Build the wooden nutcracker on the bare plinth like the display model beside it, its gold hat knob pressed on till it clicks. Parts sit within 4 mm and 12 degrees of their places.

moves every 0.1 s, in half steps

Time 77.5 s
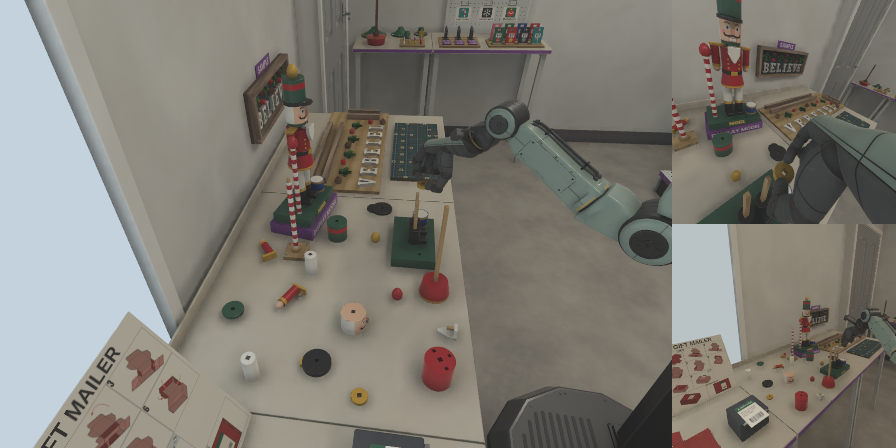C537 R551644475465593487465500594015t523532629i523578631m508554576r487552567e642624399

R488500486
R485500481501500502500
R485500481502500504500
R489502488
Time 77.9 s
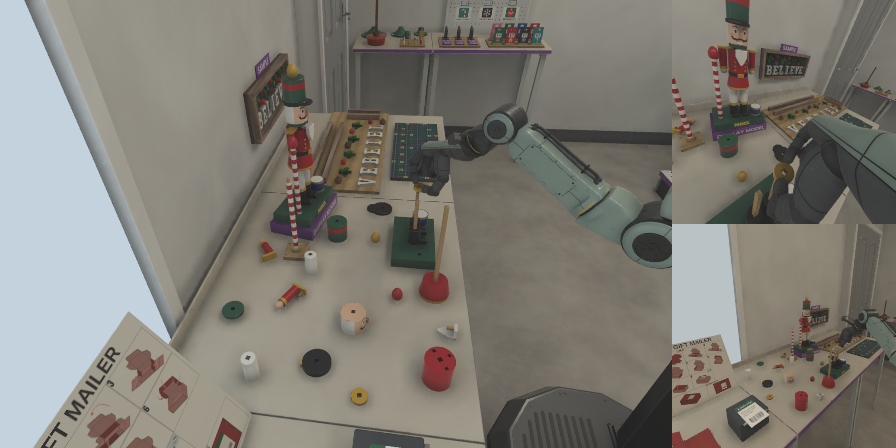C537 R548644472464592488464498593015t523532629i523578631m508554576r487552567e643624397

R494506494501498502500
R498510496
R500510500
R500510500
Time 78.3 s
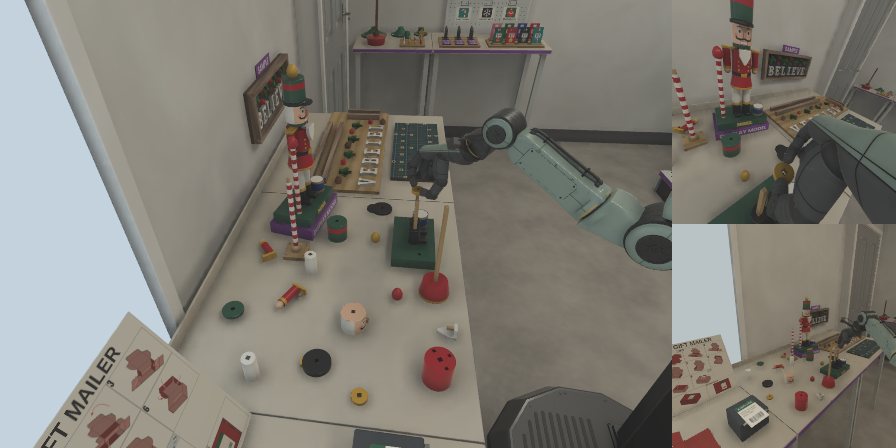C537 R547645471463592488463497593015t523532629i523578631m508554576r487552567e643624396

R500510500
hold
hold
hold
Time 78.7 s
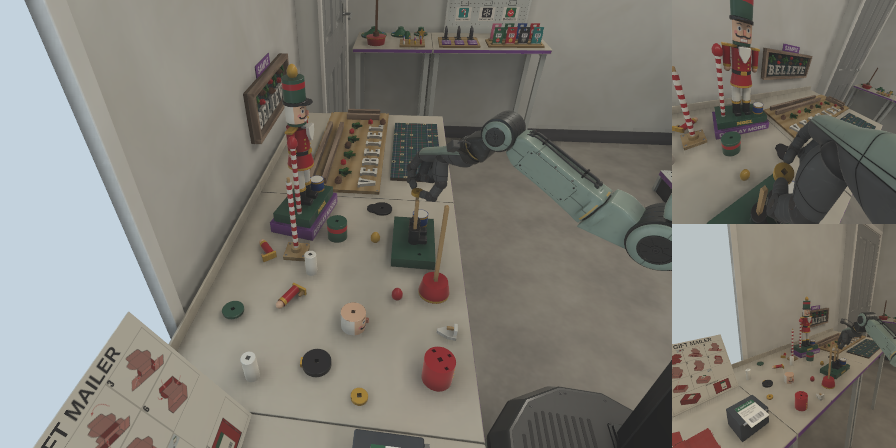C537 R547647471463592488463497593015t523532629i523578631m508554576r487552567e644624396

R500510500
R500522500
R500536500
R500548500
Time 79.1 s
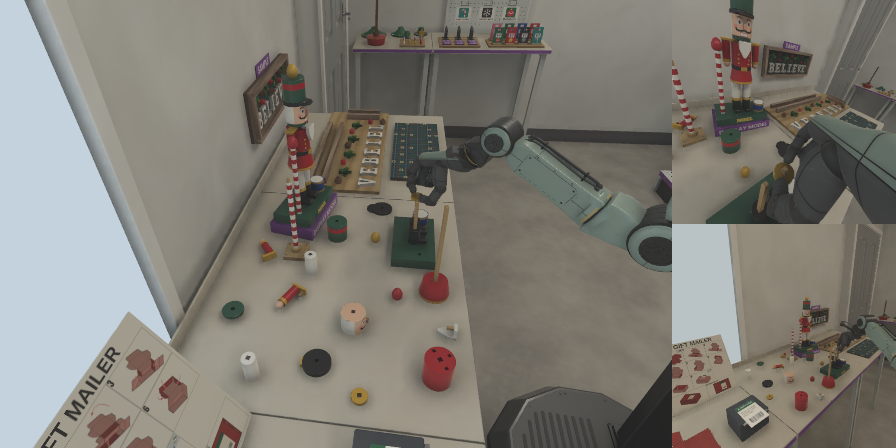C537 R547651471463592488463497593015t523532629i523578631m508554576r487552567e644624395

R500552500
R502552499
R502548499t499506497
R500538500
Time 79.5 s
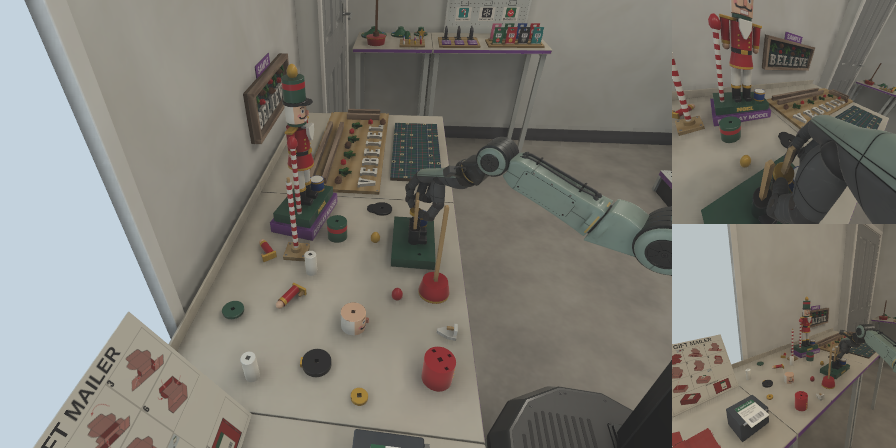C537 R547663471463592488463497593014t523532629i523578631m508554576r487552567e646625394

R500526500t500507497i502491496
R500514500t500506497i501492496m500500499
R502508499
R500502500
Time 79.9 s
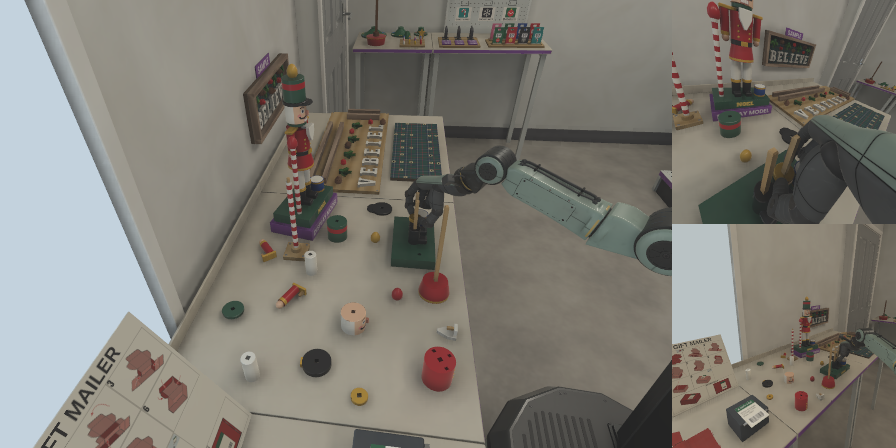C537 R547667471463592488463497593014t523532629i523578631m508554575r487552567e647625393

hold
hold
Rt500503499i501496499
Rt500499500i500499500
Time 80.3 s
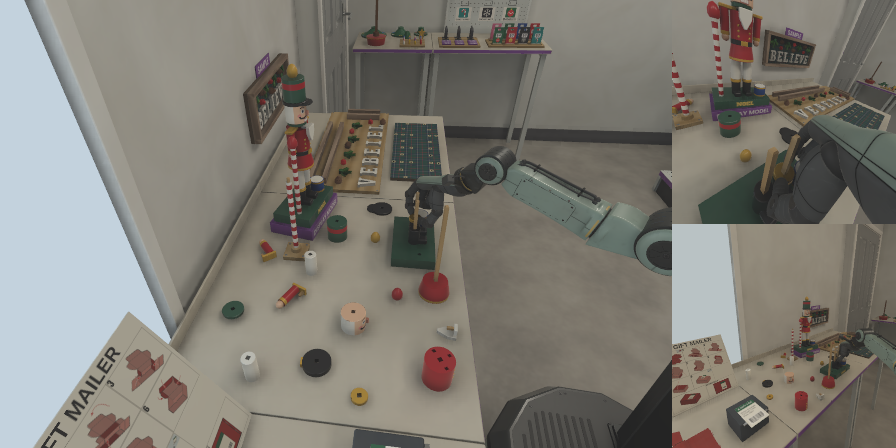C537 R547667471463592488463497593014t523532629i523578631m508554575r487552567e647625393

Ri500501500
Rt500499500
Rt500499500i500502500
Rt500497500i499504500m500499504r500498503
Rt500494500i499507499m500498508r500497507
Rt499494500i499507499m500498509r500497508
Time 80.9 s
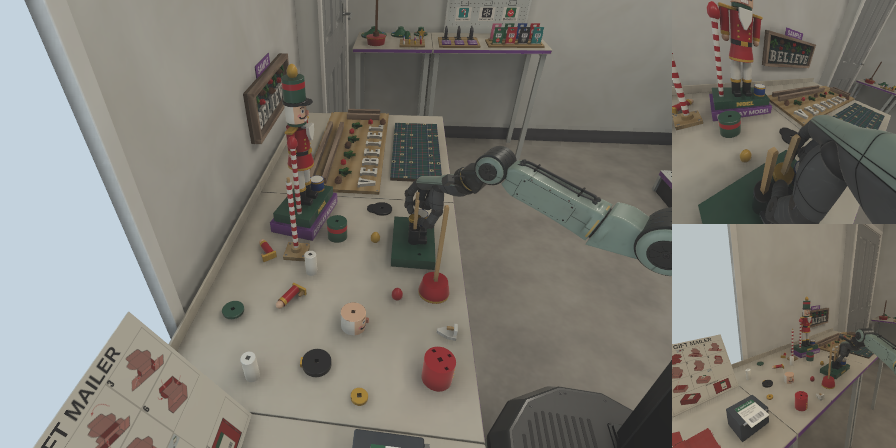C537 R547667471463592488463497593020t523528629i523583630m508553579r487550571e647625393

Rm500500507r500499507
Ri500502500m500501506r500500505
hold
Rm500500503r500500502
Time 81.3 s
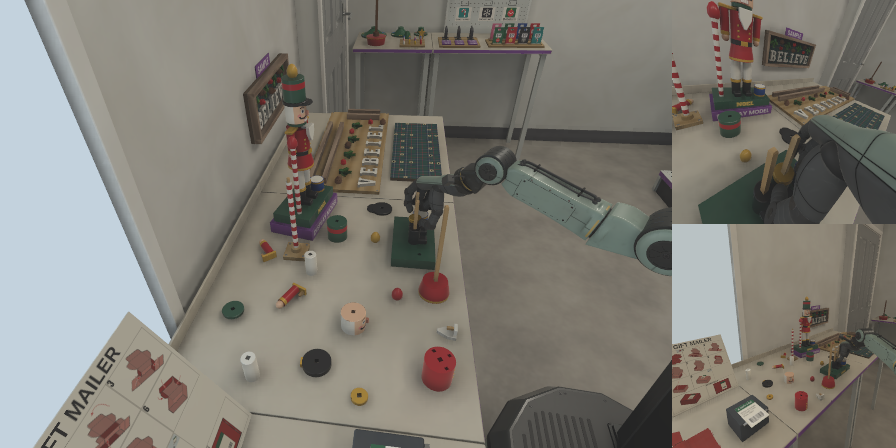C537 R547667471463592488463497593026t522524629i522588630m508553588r487549578e647625393

R503492501
R508478502
R514462504500498500500
R519450506500494500500
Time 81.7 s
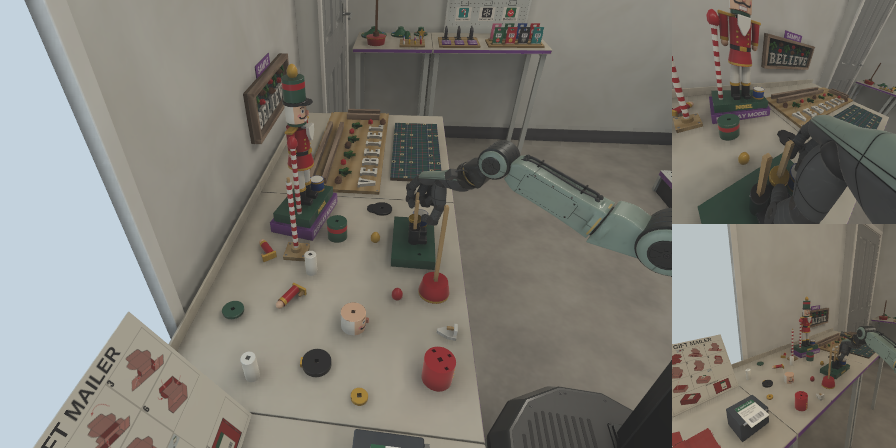C537 R549662471463592488463497593026t522524629i522588630m508552589r487549579e647625393

R520440507498492501500
R518432504496488502500
R508426498497482504500
R494426489499478503500
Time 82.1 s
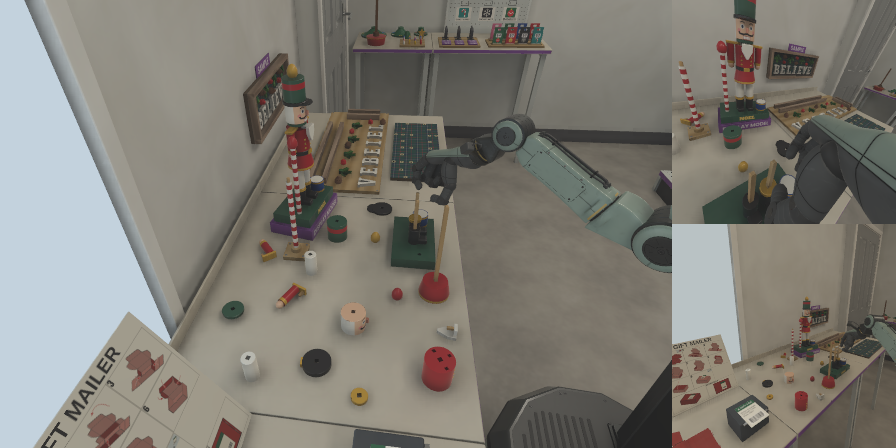C537 R552647472462591484454497589026t522524629i522588630m508552589r487549579e646624396

R477440474498474501500
R458456457497468499500
R443476442499466498500
R433492432501464497500
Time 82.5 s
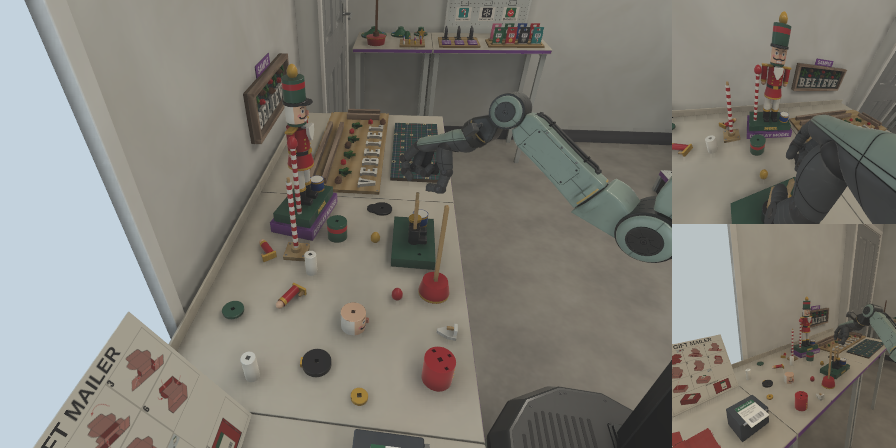C537 R544637463468591475435498576026t522524629i522588630m508552589r487549579e641623401

R432506421501464497500
R434514417503466496500
R438520416504466498500
R441522414504468498500
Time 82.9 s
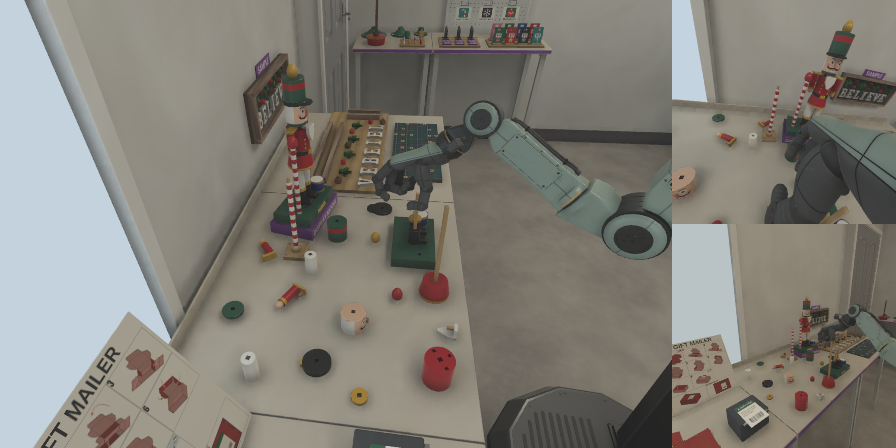C537 R530640445478593470417498556026t522524629i522588630m508552589r487549579e634622401

R445526412505468497500
R447528411505468497500
R452532408505468497500
R456534408506468499500
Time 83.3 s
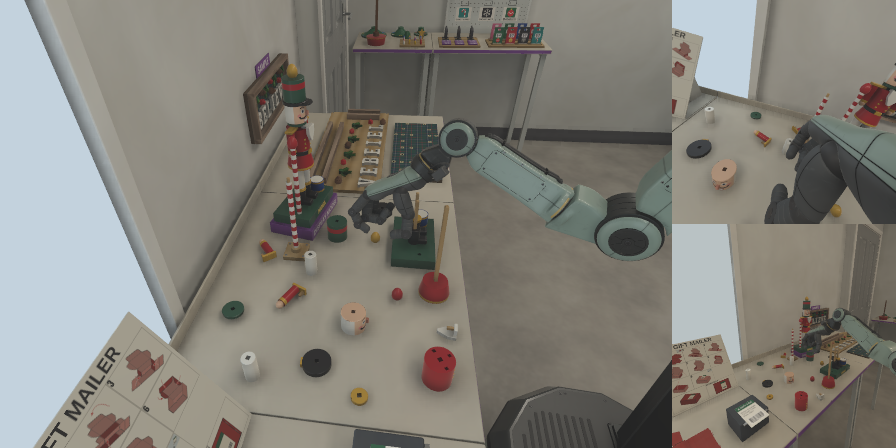C537 R518646425488595470406499534026t522524629i522588630m508552589r487549579e628620399

R458534407506468499500
R462534405508468498500
R466538405509468500500
R470540404507468501500
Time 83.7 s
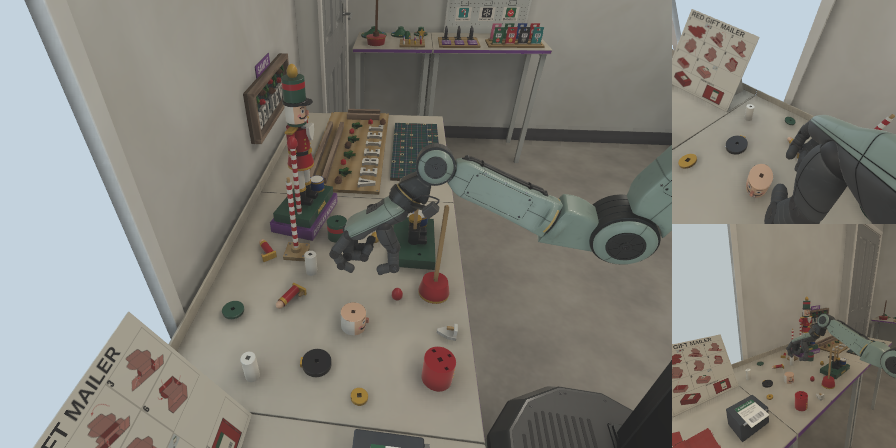C537 R510654404497597474400499509026t522524629i522588630m508552589r487549579e622619395

R475542404507468501500
R478542405507468501500
R482544405505468502500
R487548405505468502500
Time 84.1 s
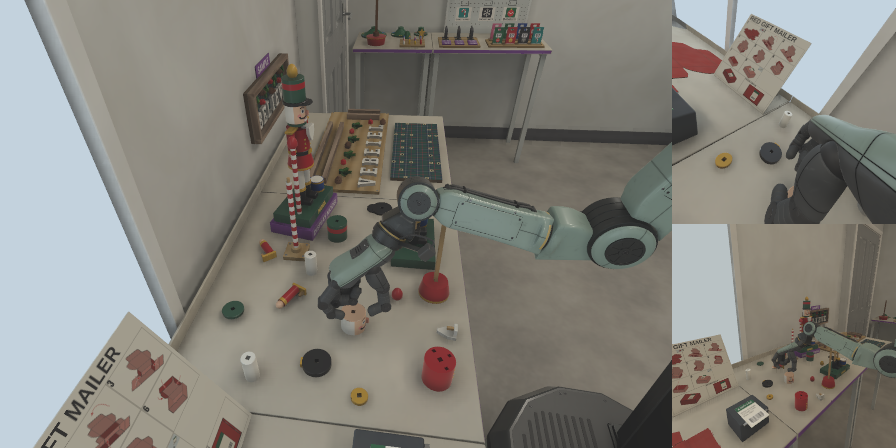C537 R505663384503598480401500484026t522524629i522588630m508552589r487549579e616617390

R492554406505468502500
R496556409504468503500
R501556419501470502500
R504552436498472501500
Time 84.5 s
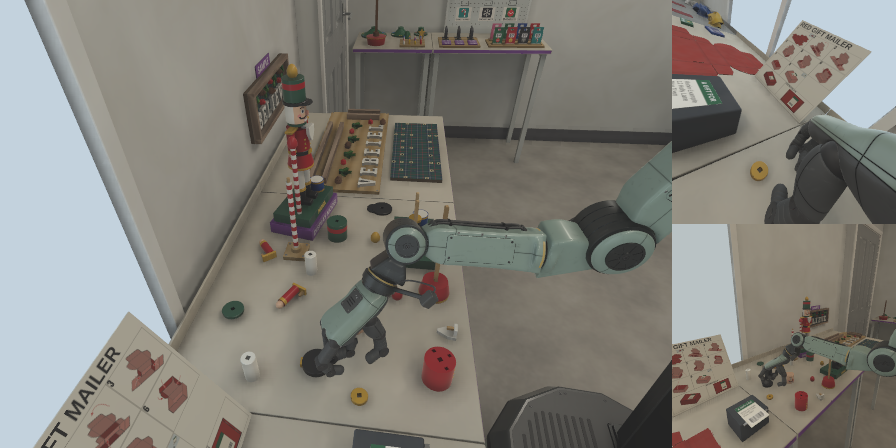C537 R504675364507599484408501460026t522524629i522588630m508552589r487549579e611615386

R505540459498476501500
R503522480497484499500
R502508495497490499500
hold
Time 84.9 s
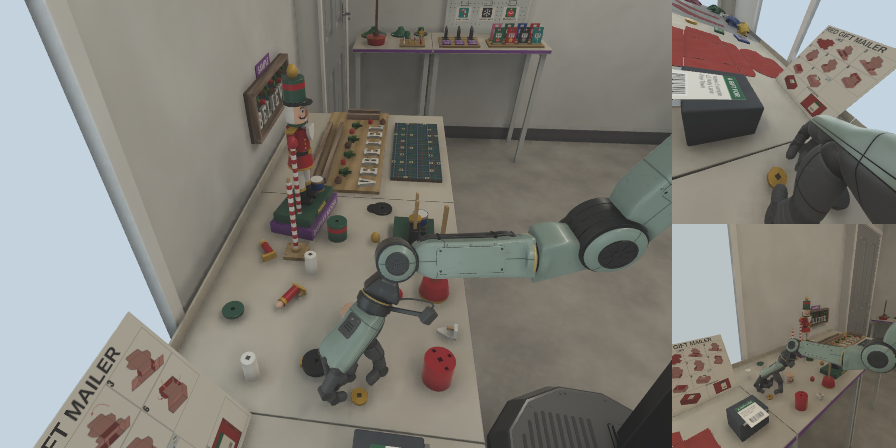C537 R504681358510598484415500448026t522524629i522588630m508552589r487549579e607613385

hold
R500500500
hold
hold
R502510499500502500500
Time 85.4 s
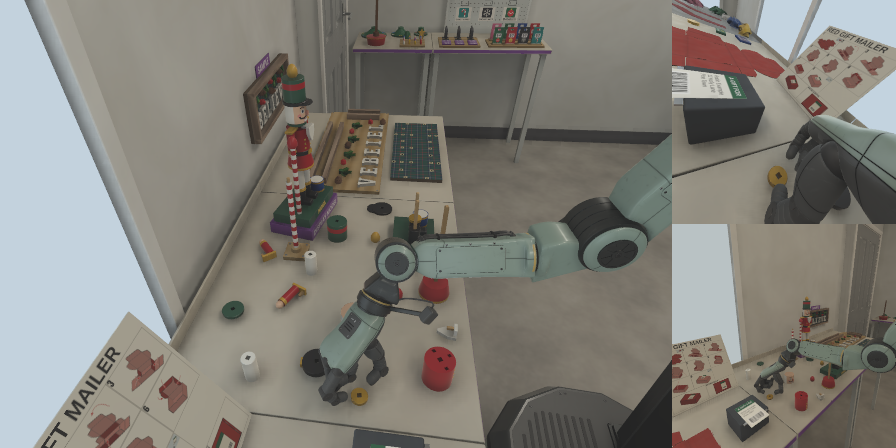C537 R504681358510598484415500448026t522524629i522588630m508552589r487549579e607613385

R504520498
R504522495
R503518496
R502512499
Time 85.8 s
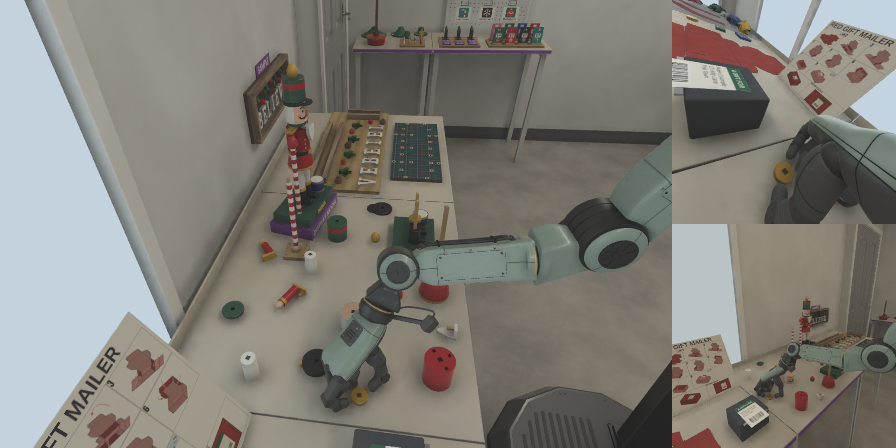C537 R505686357510598484414500448026t522524629i522588630m508552589r487549579e607613385

hold
R500500500
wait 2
Rt501504499i500497500
Rt500506499i500496500
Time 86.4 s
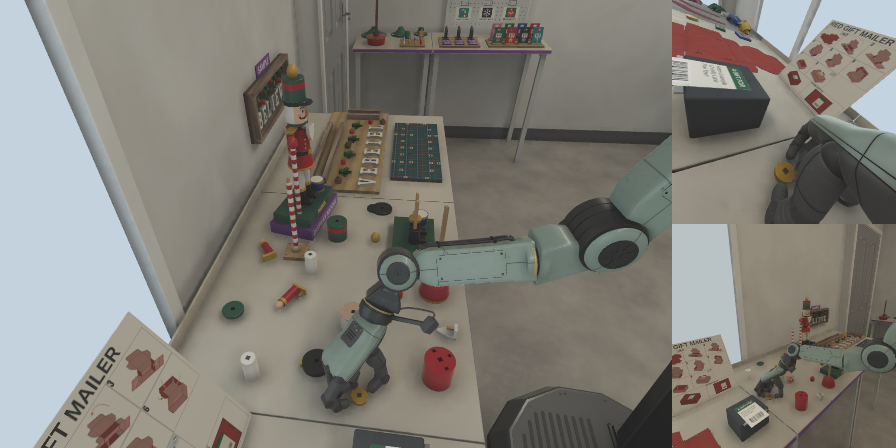C537 R505686357510598484414500448023t522527629i522586630m508552589r487549579e607613385

Rt500505500i500496501
Rt500503500i500496500
Ri500495500
Rt500502500i500495500
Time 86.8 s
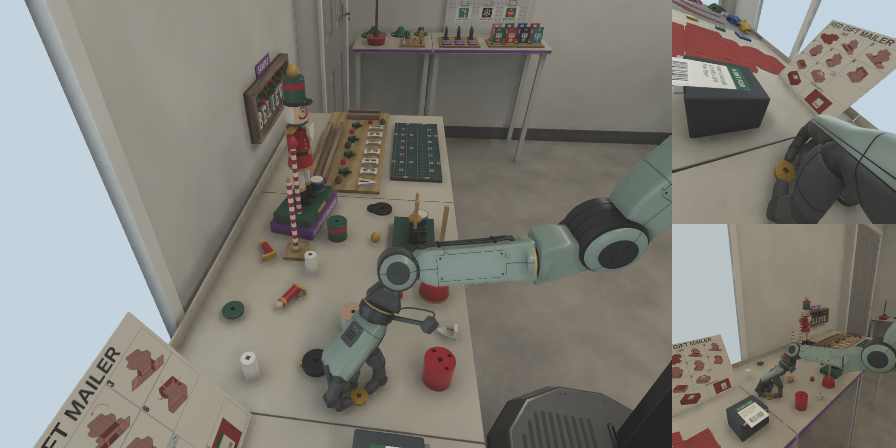C537 R505686357510598484414500448016t522531629i523580630m508552589r487549579e607613385

Rt500502500i500495500
Rt500500499i500498499
Rt501506498i501494497m500500497r500500498
Rt501512496i502489495m500500496r500500496
